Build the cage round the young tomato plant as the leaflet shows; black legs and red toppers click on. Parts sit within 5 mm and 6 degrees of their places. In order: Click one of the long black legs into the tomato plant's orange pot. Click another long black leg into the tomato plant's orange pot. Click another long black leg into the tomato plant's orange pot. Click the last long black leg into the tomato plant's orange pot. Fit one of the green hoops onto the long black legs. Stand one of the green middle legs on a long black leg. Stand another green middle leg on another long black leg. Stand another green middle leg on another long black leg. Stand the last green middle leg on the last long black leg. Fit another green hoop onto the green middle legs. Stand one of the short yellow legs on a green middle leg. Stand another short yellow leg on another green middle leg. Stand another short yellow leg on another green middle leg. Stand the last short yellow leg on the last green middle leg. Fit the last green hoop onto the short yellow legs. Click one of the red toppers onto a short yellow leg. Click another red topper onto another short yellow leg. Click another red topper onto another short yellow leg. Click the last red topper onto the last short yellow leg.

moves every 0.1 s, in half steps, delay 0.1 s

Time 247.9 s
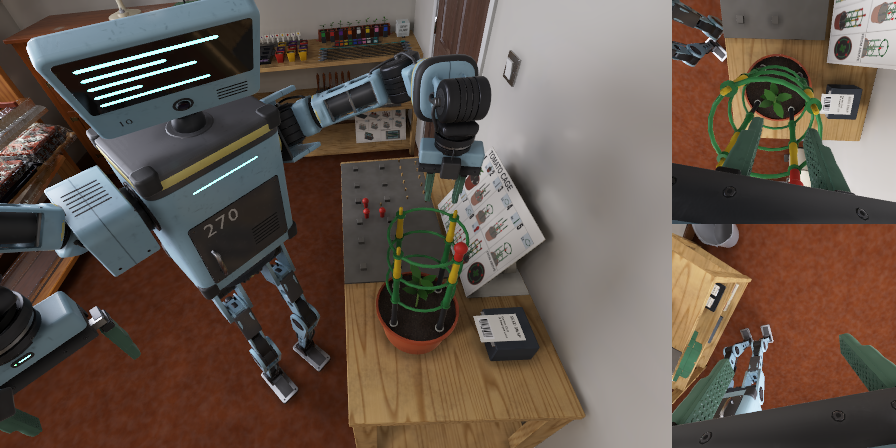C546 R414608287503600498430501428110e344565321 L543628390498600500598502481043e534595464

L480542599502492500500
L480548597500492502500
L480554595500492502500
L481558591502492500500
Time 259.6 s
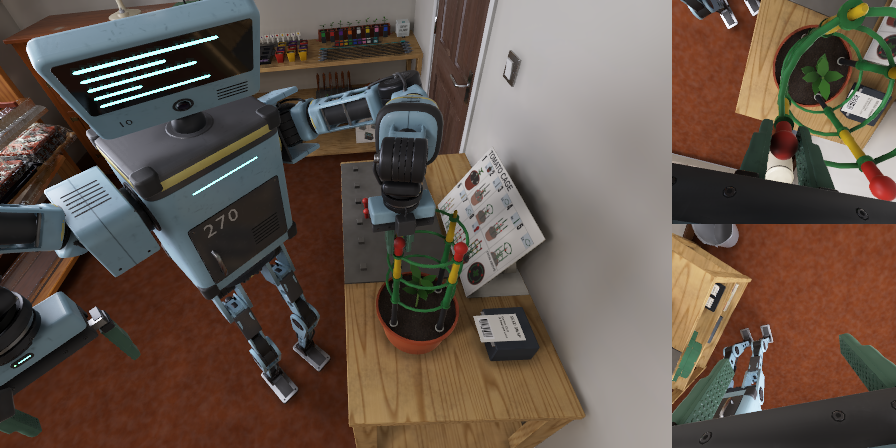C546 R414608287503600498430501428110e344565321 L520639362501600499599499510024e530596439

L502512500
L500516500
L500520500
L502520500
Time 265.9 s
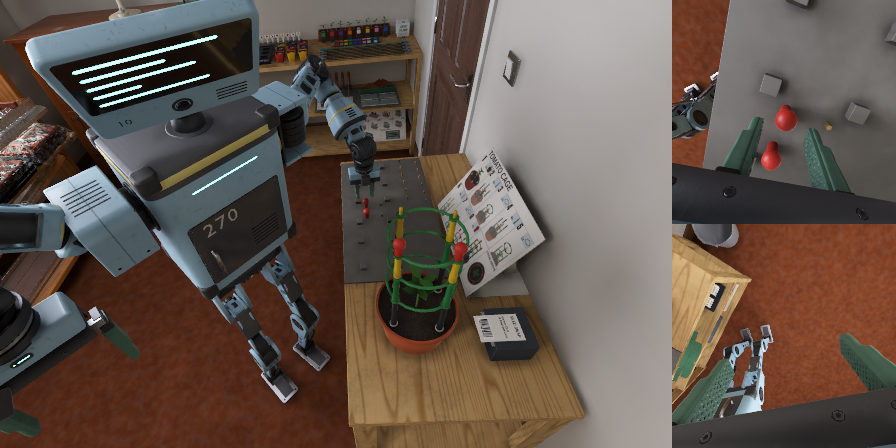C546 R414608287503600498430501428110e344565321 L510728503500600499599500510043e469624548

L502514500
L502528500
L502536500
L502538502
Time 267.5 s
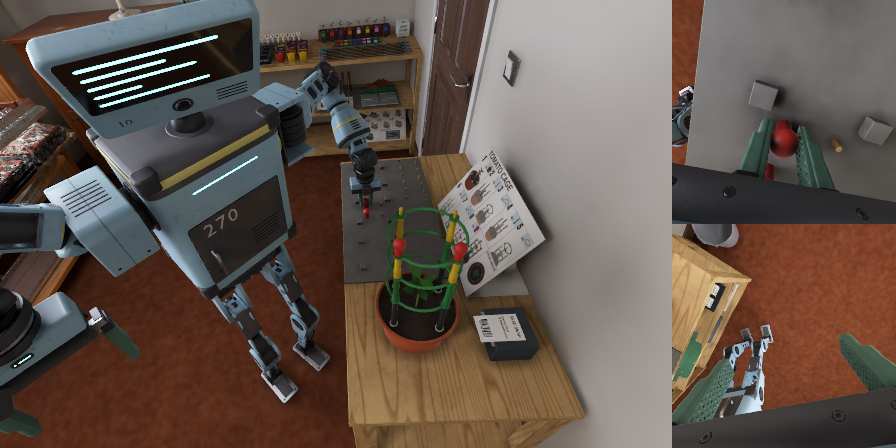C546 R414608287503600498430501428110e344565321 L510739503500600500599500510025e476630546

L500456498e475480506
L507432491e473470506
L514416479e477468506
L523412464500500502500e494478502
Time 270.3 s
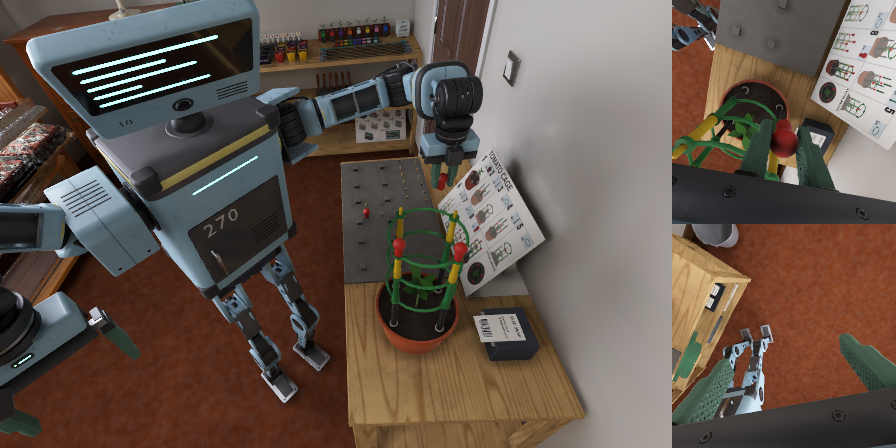C546 R414608287503600498430501428110e344565321 L551636406499600500599501510025e537608480

L515450419e487434419
L514472429e486454429
L513496441e491478441
L509514465
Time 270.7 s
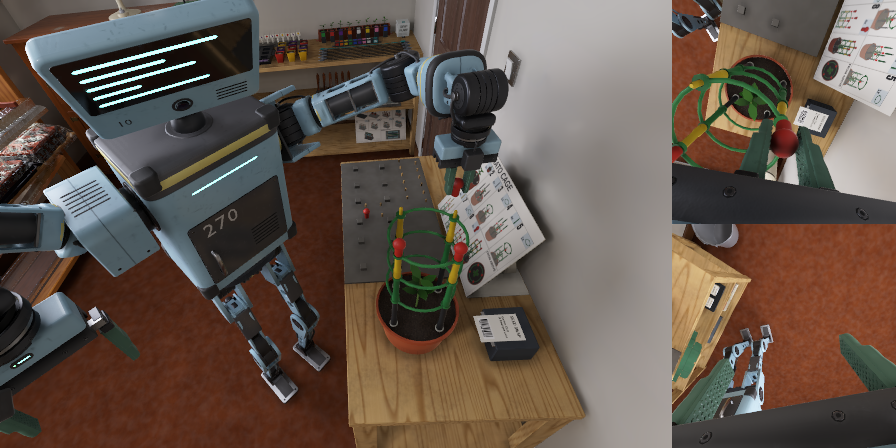C546 R414608287503600498430501428110e344565321 L554627389499600500599501510025e534595462

L505526486
L502518498
hold
hold
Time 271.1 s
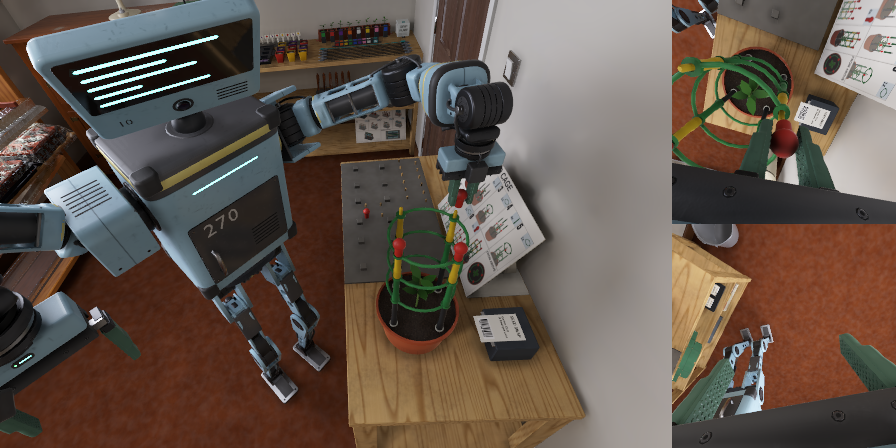C546 R414608287503600498430501428110e344565321 L555631386500600500599500510025e534596458

hold
hold
L498504500500500498500
L498508500
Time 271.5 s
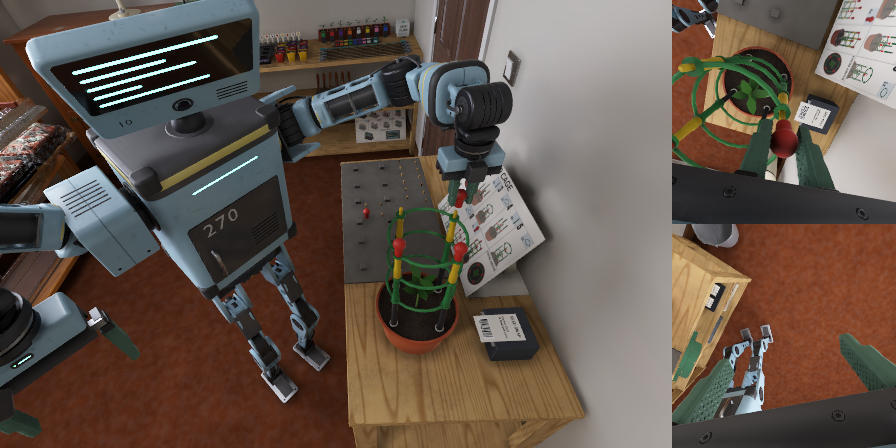C546 R414608287503600498430501428110e344565321 L555631386500600500599500510025e534596458

L498508500498500496500
L498508498
L498506498
L498508500500500498500
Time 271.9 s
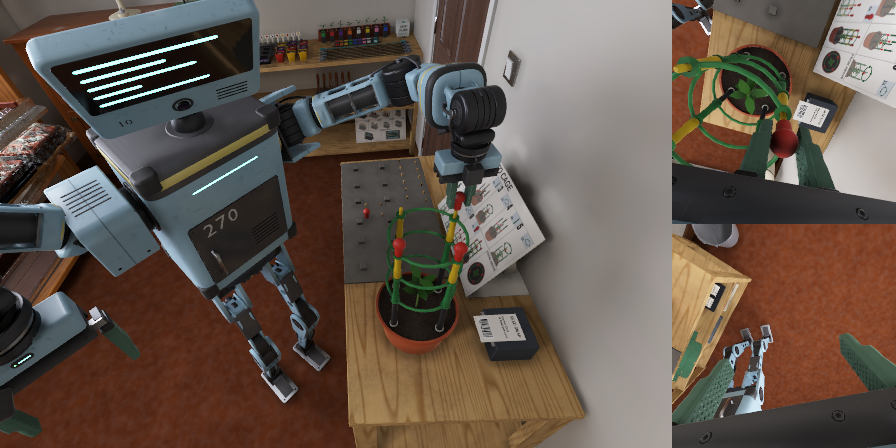C546 R414608287503600498430501428110e344565321 L554633386502600499599498510025e535596459

L498510500
L500510500
L500508500
L500508500500500500490
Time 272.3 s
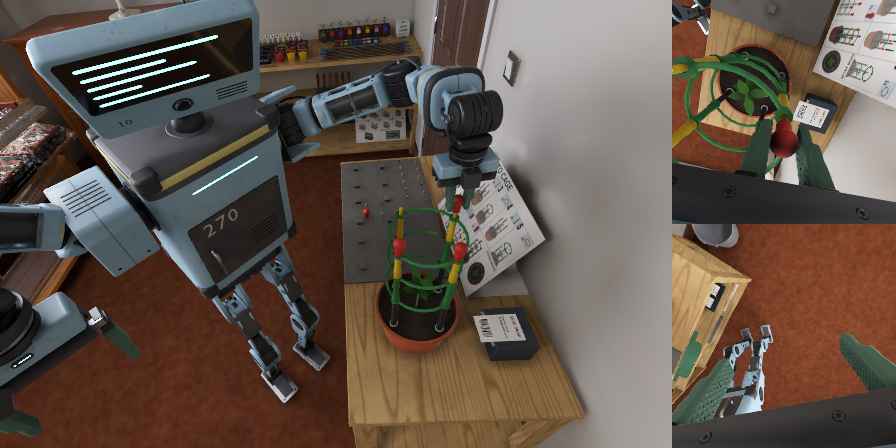C546 R414608287503600498430501428110e344565321 L554635385503600499599497510025e535597459

L500510500
L500510500
L500508500
L500508500
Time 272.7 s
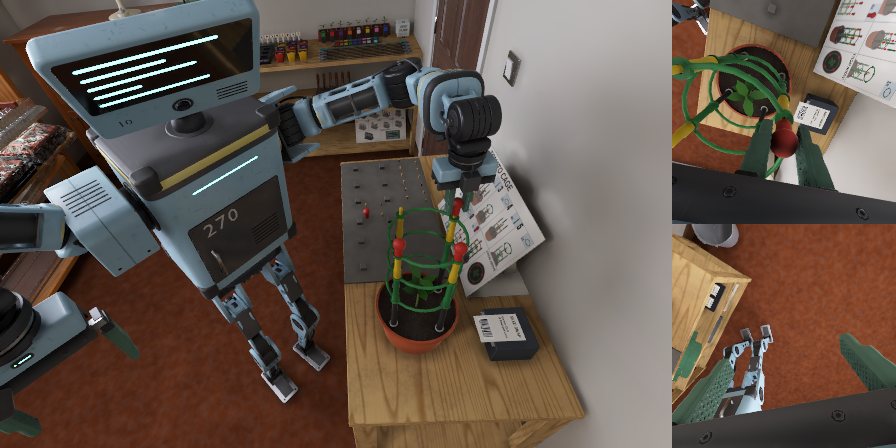C546 R414608287503600498430501428110e344565321 L554637385503600499599497510024e535598460

L500510500
L500510500
L500510500
L500510500
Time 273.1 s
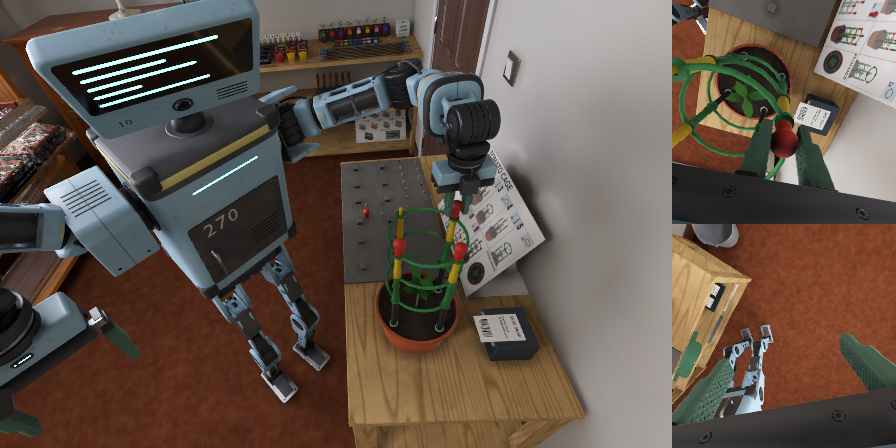C546 R414608287503600498430501428110e344565321 L554639385503600499599497510024e535599460

L500510500
L500512500
L502516500
L502520500
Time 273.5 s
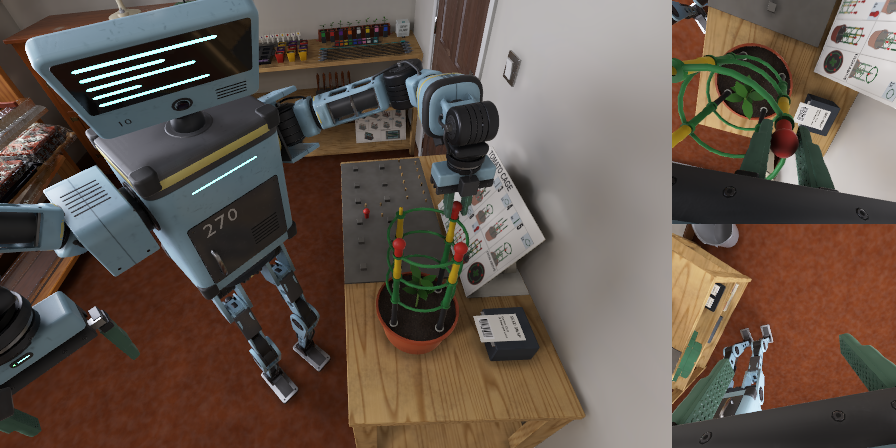C546 R414608287503600498430501428110e344565321 L554639385503600499599497510024e536599460

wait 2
L502516500
L502510500
L502506500
L502502500
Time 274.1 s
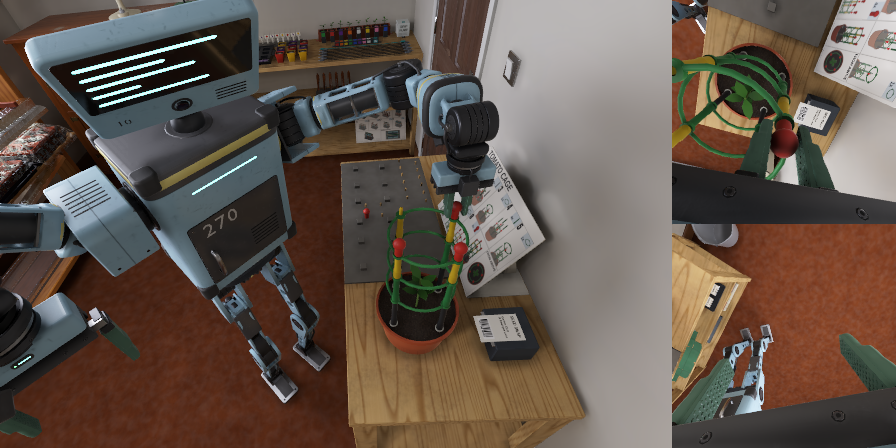C546 R414608287503600498430501428110e344565321 L554639385503600499599497510024e536599460

hold
L500502500
hold
hold
L500504500
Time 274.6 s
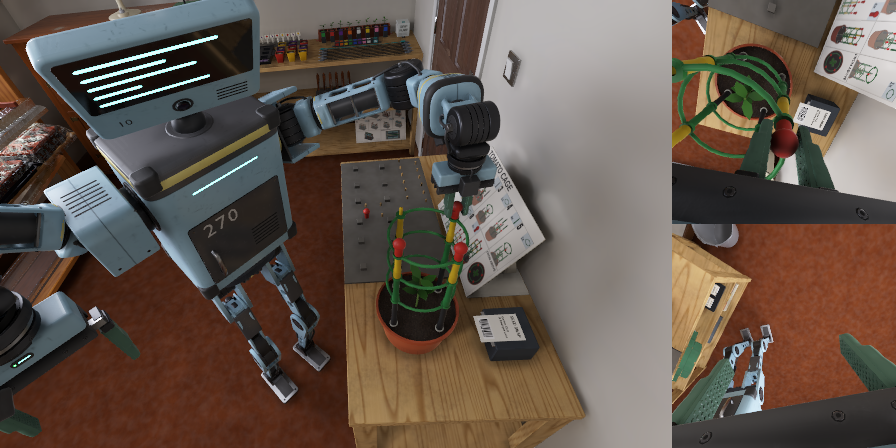C546 R414608287503600498430501428110e344565321 L554639385503600499599497510024e536599460

L500508500
L500514500
L500518500
L502522500
L502528500
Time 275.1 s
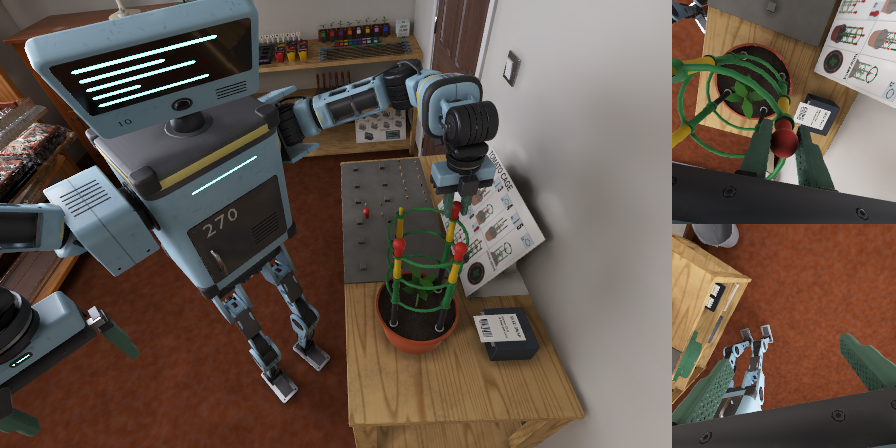C546 R414608287503600498431501428110e344565321 L554639386503600498599497510024e536599461

L502532500
L502534500
L502540500
L502544500
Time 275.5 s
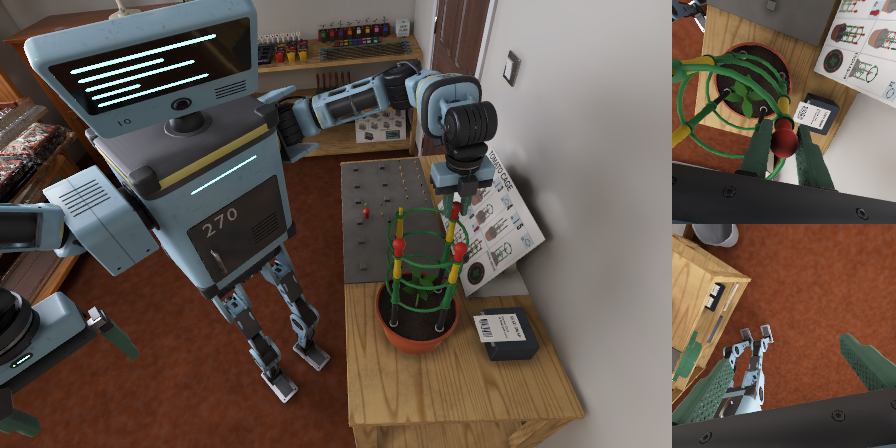C546 R414608287503600498430501428110e344565321 L554640385504600498599496510024e536599461

R506500498 L504500498500500500500
R506500498 L504492500502500502500
L502492500
hold
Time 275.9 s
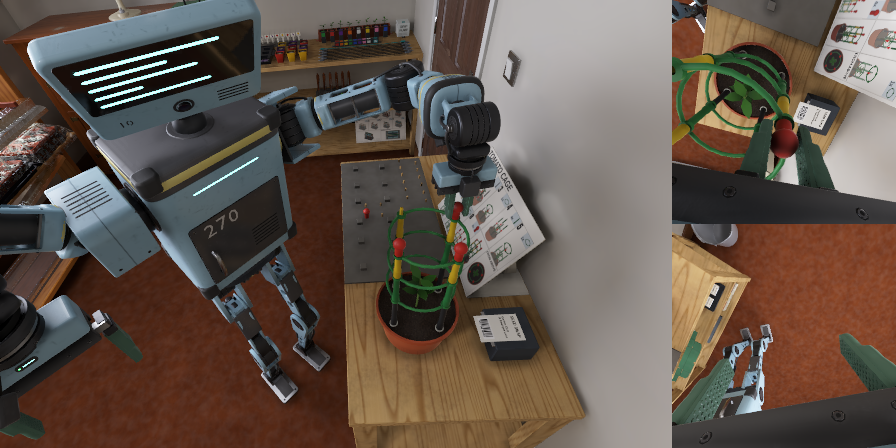C546 R415609286503600498430501428110e344565320 L555639385503600499599497510024e536600460

hold
hold
L500494498502500502500
hold
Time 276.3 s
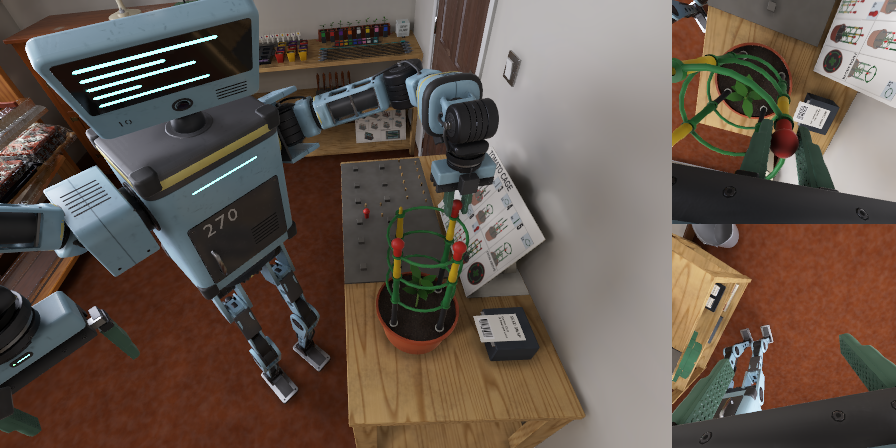C546 R414608287503600498430501428110e344565321 L554638385503600499599497510024e536599460

L500496500
hold
hold
hold
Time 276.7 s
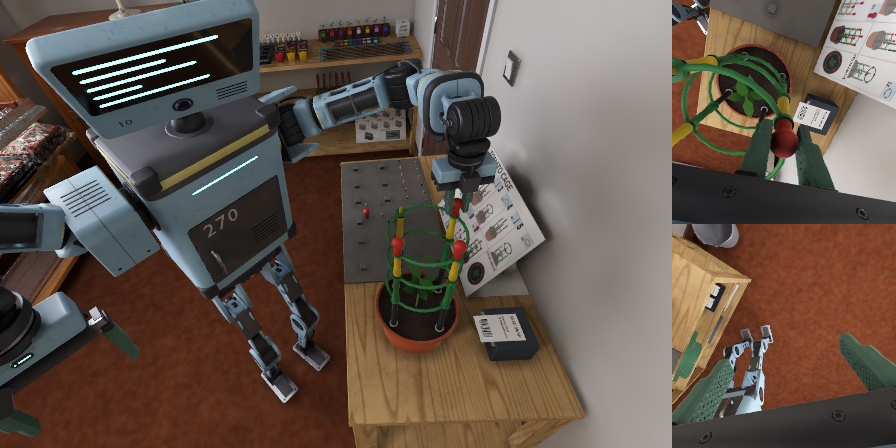C546 R414608287503600498430501428110e344565321 L554637386503600499599497510024e535599460

L500502498500500500507
L500504500
L500506500
L500510500
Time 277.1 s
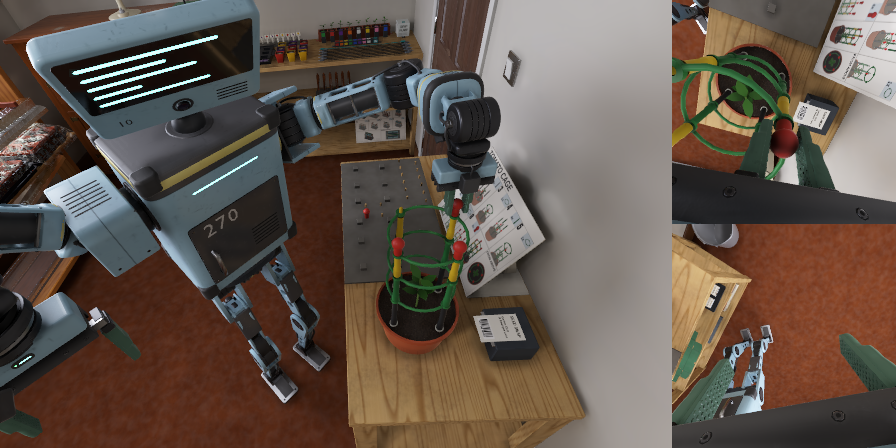C546 R414608287503600498430501428110e344565321 L554638386503600499599497510025e535599460

L500510500
L500508500
L500508500
hold
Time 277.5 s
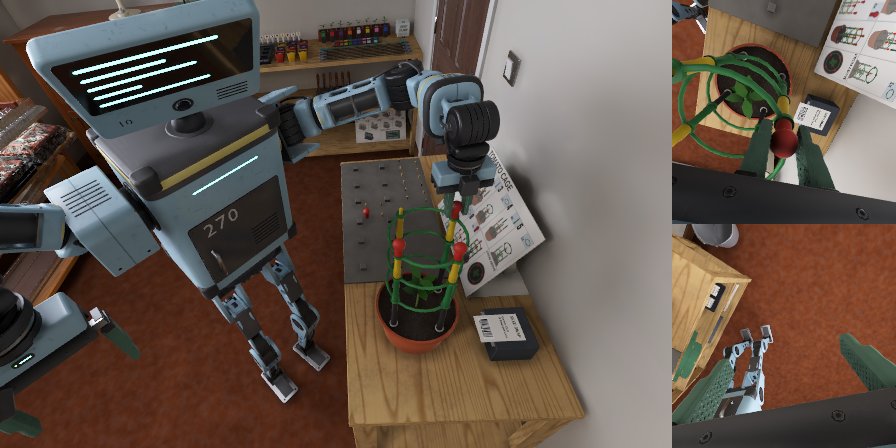C546 R414608287503600498430501428110e344565321 L554639385503600499599497510025e536599460

hold
L500502500500500500515
hold
hold
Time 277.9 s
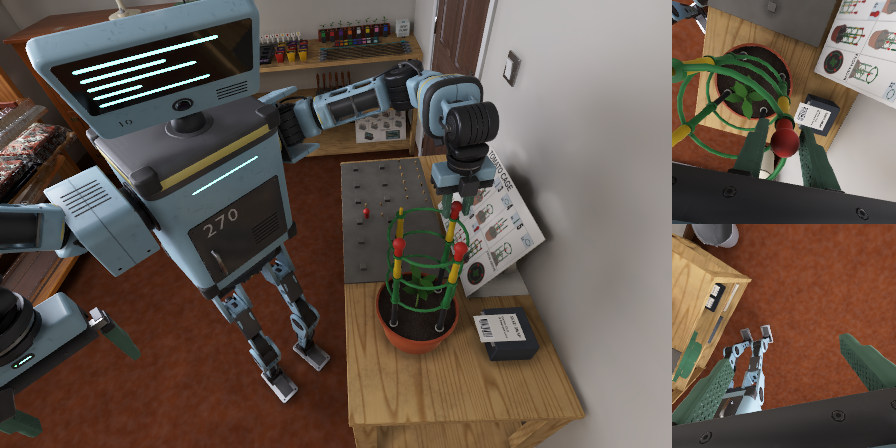C546 R414608287503600498430501428110e344565321 L554640386503600499599497510038e536600461

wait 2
L500498500
L500496500
L500480500
L500460502
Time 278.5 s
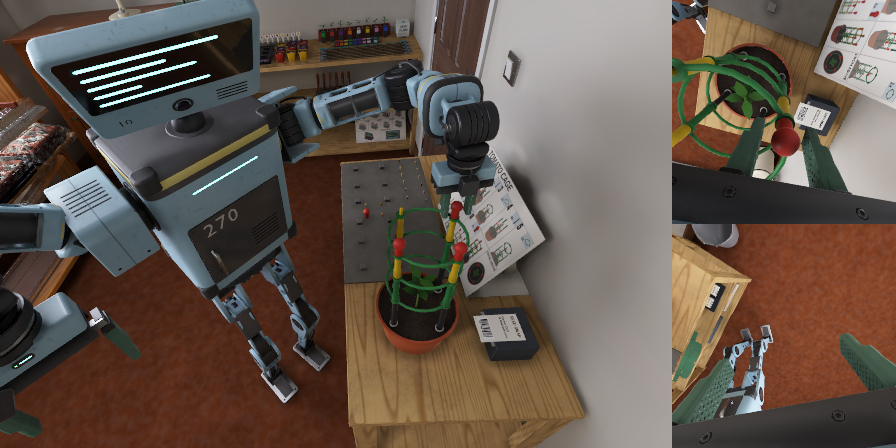C546 R414608287503600498430501428110e344565321 L554639386503600499599497510040e536600461

L501442518
L501438540
L500454572500502502500
L498478596500504502503
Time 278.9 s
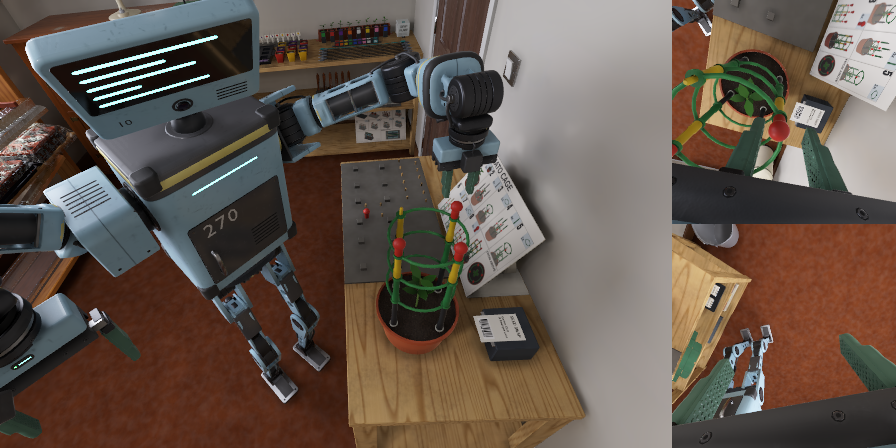C546 R414608287503600498430501428110e344565321 L554627391503600499599497510040e535596463

L497500606e494514596
L494512604500502500500e490520598
L486526599502504502500
L480538595502504502500
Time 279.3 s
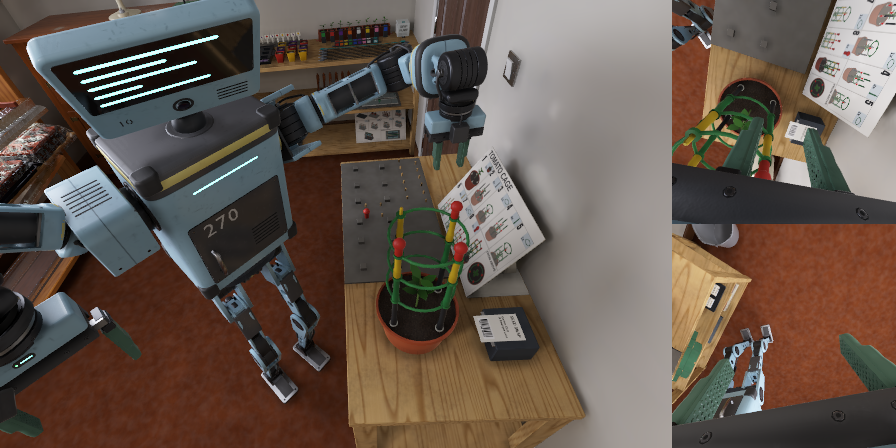C546 R414608287503600498431501428110e344565321 L554627414503600498600497508043e534598483

L475548588
L471556584500504500500
L468564578502504502500
L464570571502504502500
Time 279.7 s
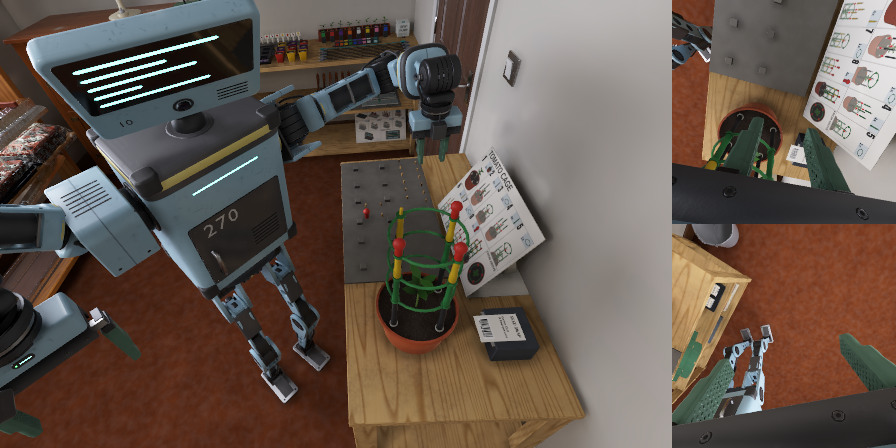C546 R414608287503600498430501428110e344565321 L548638434503600498600497505043e529609503

L461574563502504502500
L459576559500504502500
L459578557500504502500
L459580555500504502500
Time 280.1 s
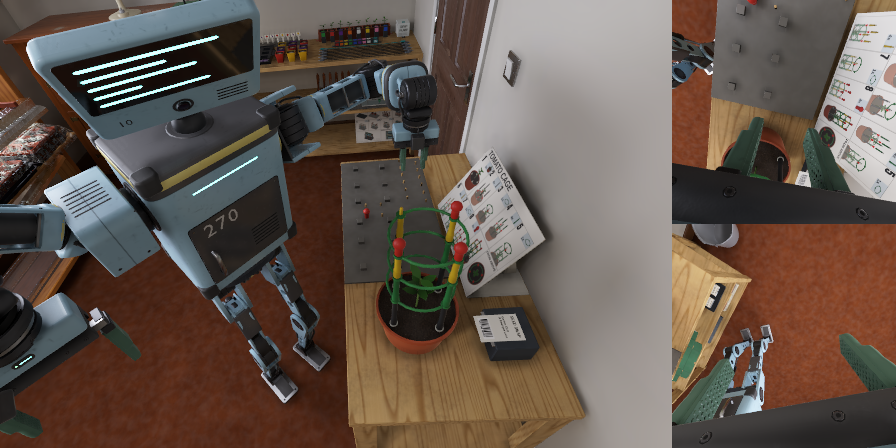C546 R414608287503600498430501428110e344565321 L540655448501600499600499502043e520620518

L459582555502504500500
L460580553502504500500e437540553
L458580553500504502500
L458580553500504502500
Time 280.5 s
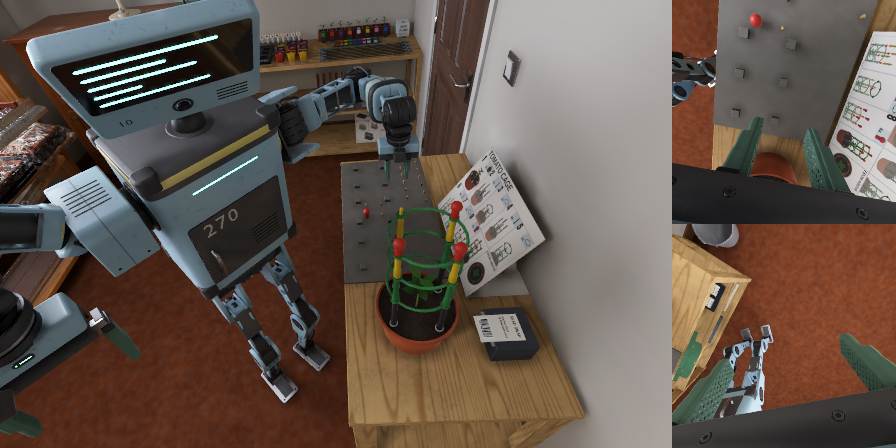C546 R414608287503600498430501428110e344565321 L531672460501600499600499499043e508629531

L458582553500504500500
L458582553500504500500e421524538
L458580553e419522532
L460580553500502500500e423512528
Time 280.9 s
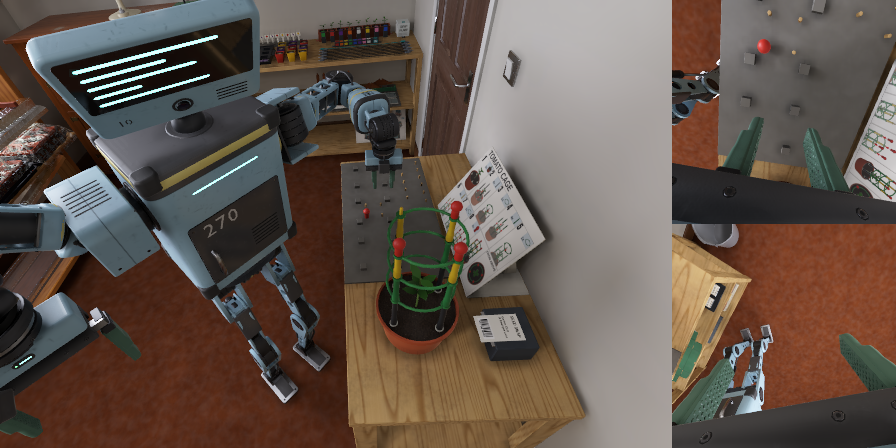C546 R414608287503600498430501428110e344565321 L522691472500600500600500496043e491634541

L460582551500504500500e428502522
L462584549e438500517
L466584545500502500500e451500512
L471580538e467502507
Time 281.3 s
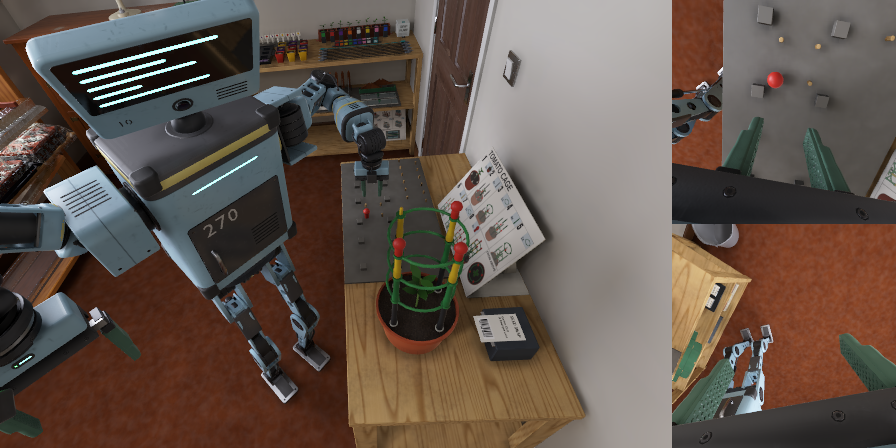C546 R414608287503600498430501428110e344565321 L514709483500600500600500494043e475636546

L478572528500502500500e484506503
L484562519e496510500
L493548509e504512498
L498534504e508510497
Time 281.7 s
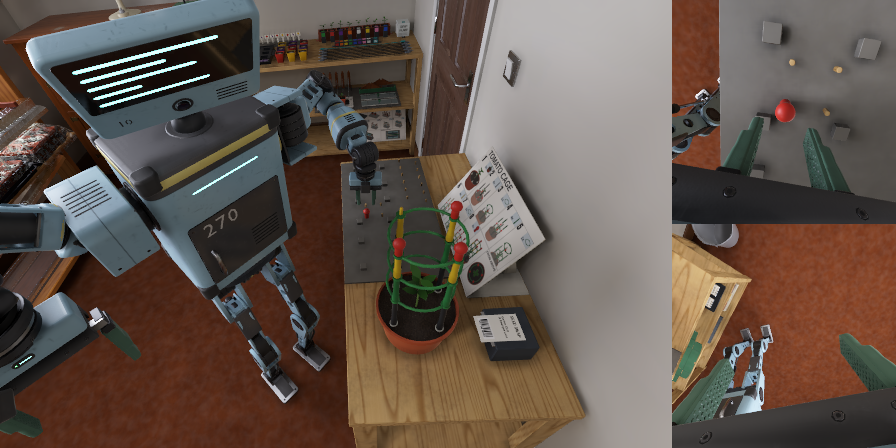C546 R414608287503600498430501428110e344565321 L510724488500600500600500493043e470637547

L500516500e506506498
L500504500
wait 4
L500500502
hold
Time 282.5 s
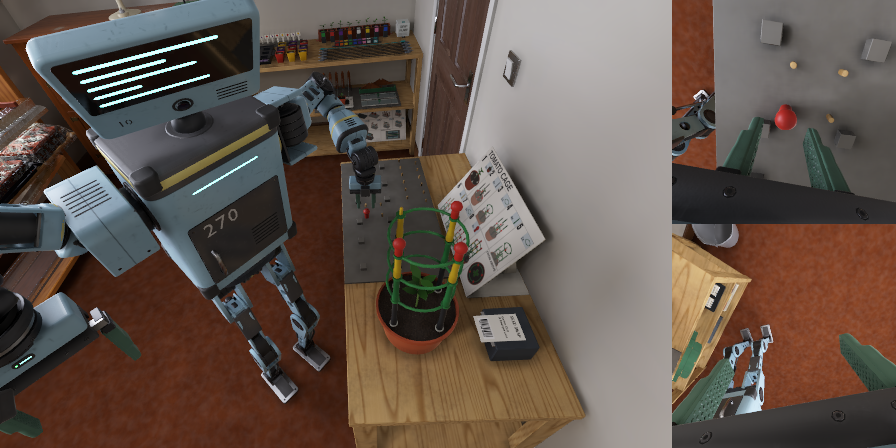C546 R414608287503600498430501428110e344565321 L510727488500600500600500493043e471638546

hold
hold
L500516500
L502532500
